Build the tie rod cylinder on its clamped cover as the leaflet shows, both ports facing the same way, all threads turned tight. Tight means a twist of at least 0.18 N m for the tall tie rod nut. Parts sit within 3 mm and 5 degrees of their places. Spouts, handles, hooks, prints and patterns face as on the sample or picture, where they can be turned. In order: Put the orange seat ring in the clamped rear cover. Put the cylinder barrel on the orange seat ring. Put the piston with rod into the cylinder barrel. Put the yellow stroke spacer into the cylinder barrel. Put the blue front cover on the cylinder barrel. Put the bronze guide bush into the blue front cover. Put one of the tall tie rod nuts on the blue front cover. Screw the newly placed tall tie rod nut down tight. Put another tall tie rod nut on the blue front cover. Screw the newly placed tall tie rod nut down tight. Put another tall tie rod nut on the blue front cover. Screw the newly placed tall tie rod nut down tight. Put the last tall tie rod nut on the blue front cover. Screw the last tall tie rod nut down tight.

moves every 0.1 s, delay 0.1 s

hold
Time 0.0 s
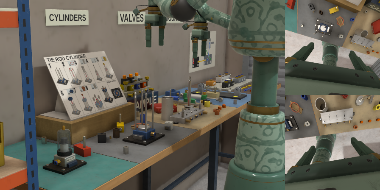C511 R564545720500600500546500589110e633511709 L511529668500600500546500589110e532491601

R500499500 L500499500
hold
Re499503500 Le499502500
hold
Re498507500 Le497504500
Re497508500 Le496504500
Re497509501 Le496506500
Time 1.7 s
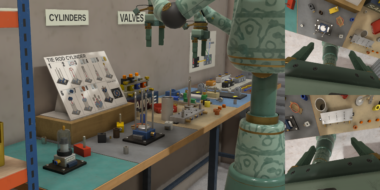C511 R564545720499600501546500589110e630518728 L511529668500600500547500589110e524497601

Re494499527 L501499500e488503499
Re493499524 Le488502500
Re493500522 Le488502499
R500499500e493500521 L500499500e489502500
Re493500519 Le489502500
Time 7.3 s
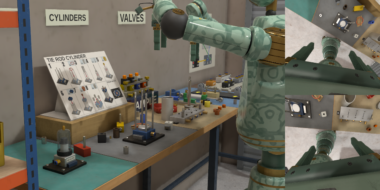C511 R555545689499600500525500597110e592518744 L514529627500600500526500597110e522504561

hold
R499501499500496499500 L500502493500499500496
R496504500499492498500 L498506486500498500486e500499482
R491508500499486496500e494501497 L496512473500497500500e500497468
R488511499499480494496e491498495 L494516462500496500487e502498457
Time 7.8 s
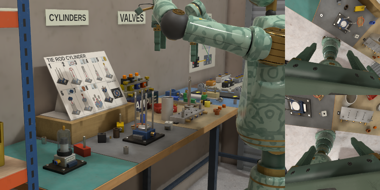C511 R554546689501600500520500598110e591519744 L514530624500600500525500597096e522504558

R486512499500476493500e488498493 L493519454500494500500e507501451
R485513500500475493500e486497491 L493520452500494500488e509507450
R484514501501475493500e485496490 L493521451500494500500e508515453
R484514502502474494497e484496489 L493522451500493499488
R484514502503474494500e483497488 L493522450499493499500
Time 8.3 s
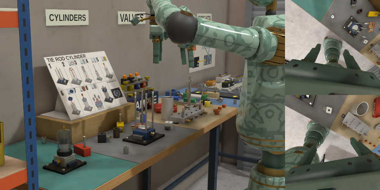C511 R546552689513599503479500598106e585517740 L510540601499600501515499599071e525507533

R484513502503474494500e482495486 L493522451499494500489
R484513502504474494500e483495486 L494524458499494500500
R484513503504474494496e483496485 L496525467499494500496
R483514503505473494500e483496484 L498522481500496500500
R482513503505474495500e484496484 L499517493500498500500
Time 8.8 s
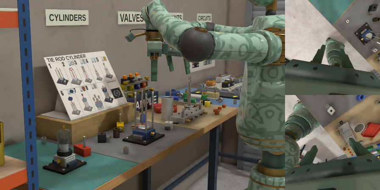C511 R538560690521596517436500577099e576515732 L507553579500600500504500600044e533517514

R482513503506474496500e486500486 L500510499
R482513504506474497496e487501486
R482513503506474497500e488504487
R481512502507474498500e490504488
R481514502507473499500e490506488
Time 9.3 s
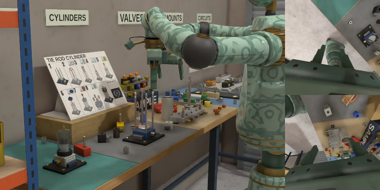C511 R528567692516592536408501539095e568515724 L506557577500600500502500600044e535521512

R480513502507473499497e493507491 L500499500
R480514503507474500500e495514495
R479513502507474501500e496517496
R479513502507474501500e499522499
R479513501508473502496
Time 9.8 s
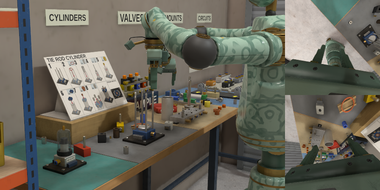C511 R517574693496586552400500492092e565520720 L506558577500600500502500600044e535521512

R479513500507473503500
R479513500507474504500
R479513500507474504500
R479513500506473505497
R478513499505473506500
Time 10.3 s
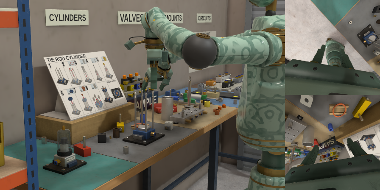C511 R505581693467577554415501447088e567537721 L506557577500600500502500600044e535521512

R479513498505474506500
R481514497505474507500
R484514497504473507497
R488516497503474507500
R492515497502476507500
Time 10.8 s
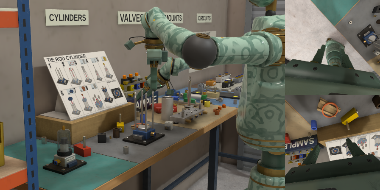C511 R495589691437568538449501414082e575545727 L506558577500600500502500600044e535521512

R496513497500482505500
R499508498500488503500
R500504499500494502500
hold
hold
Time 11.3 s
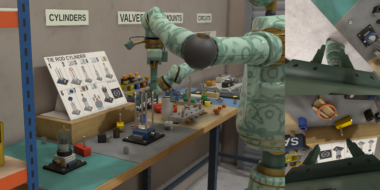C511 R492594690424562520475501403082e581546732 L506557577500600500502500600044e535521512

hold
hold
R501504500
R501510500
R500519499
R500527499
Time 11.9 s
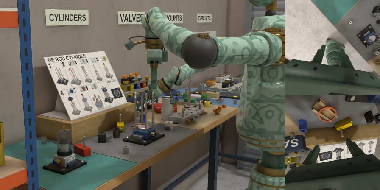C511 R492597690424562520475500403082e582547732 L507557577500600500502500600044e535521512

R500531499
R501531499
R501523499
R501514499
R500507499
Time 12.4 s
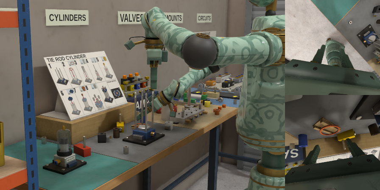C511 R492611690424562520475500403082e582554728 L506557577500600500502500600044e535521512

hold
hold
R501499501
R501500501500500500497
R500504500
R500510500500500500497e498502497
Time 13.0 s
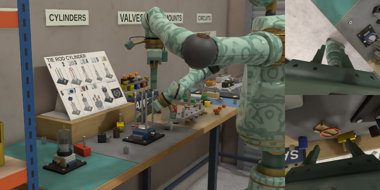C511 R492613690424562520475500403080e582555728 L506557577500600500502500600044e535521512

R500514500e498503496
R500515500
R501514500
R501511500
R501505500
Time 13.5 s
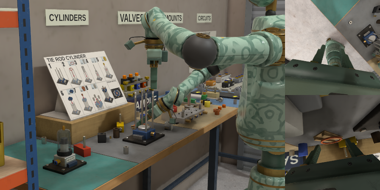C511 R492620690424562520475500403077e581557726 L506558577500600500502500600044e535521512

hold
hold
hold
hold
R500500500500501500497
hold
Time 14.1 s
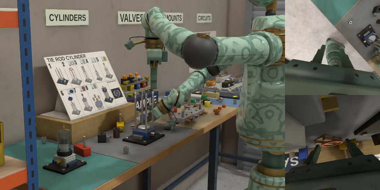C511 R492621690424562520475500403077e581558725 L506557577500600500502500600044e535521512

R500500500500500500497
hold
R501499500500500500497
R501499500
R500499500500500500497
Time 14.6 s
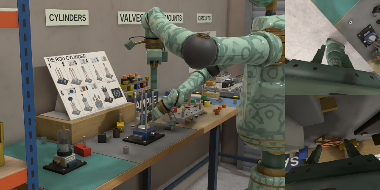C511 R492621690424562520474500403069e581558725 L506557577500600500502500600044e535521512

hold
R500500500500500500497
R501500500
R501499500500500500497
hold
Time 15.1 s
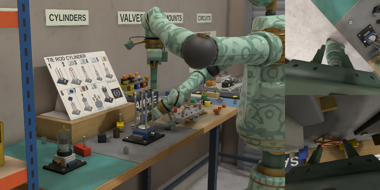C511 R492621690424562520475500403061e581558725 L506558577500600500502500600044e535521512

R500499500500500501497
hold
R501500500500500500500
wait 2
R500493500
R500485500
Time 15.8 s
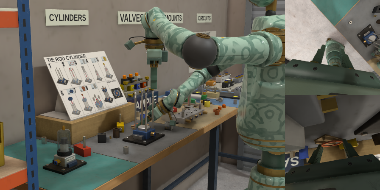C511 R492621690424562520475500403061e581558725 L506557577500600500502500600044e535521512

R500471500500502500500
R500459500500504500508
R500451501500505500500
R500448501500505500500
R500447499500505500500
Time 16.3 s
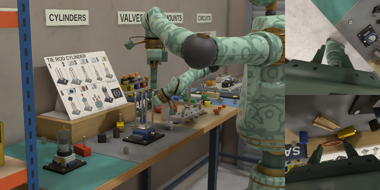C511 R492605690425562523470500405062e581552729 L506557577500600500502500600044e535521512

R501447496500505500500e490478501
R501448489500506500500
R502451480500506500500
R502458470501506500500
R503465462501507500500
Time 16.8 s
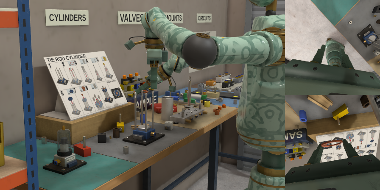C511 R493578686427562530461499408061e575542728 L507557577500600500502500600044e535521512

R503472455500507500500
R504479452500506500500
R504483451500505500500
R505486453500505500500
R504493461500504500500
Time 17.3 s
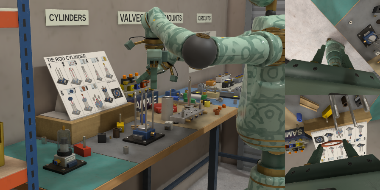C511 R495565663431562538451500413061e560540709 L506558577500600500502500600044e535521512

R503502472500503500500
R502509485500503500500
R501512494
R501509499
R501504500
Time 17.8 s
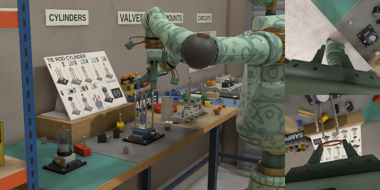C511 R496566650434562542446500416061e555540695 L506558577500600500502500600044e535521512

hold
hold
R501502501
R501505501
R502507501500500501500
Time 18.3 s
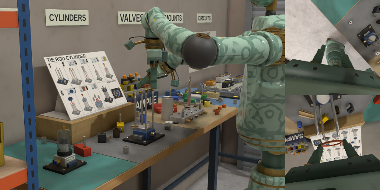C511 R496568650434562542446500416061e556540695 L506558577500600500502500600044e535521512

R502508500
R502509500
R501512500
R500514500
R500515500
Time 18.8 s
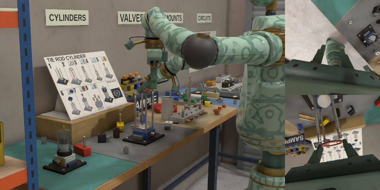C511 R496573651433561542446500416061e556543696 L506558577500600500502500600044e535521512

R501516500
R501518500
R500522500
R500527500
R501530500
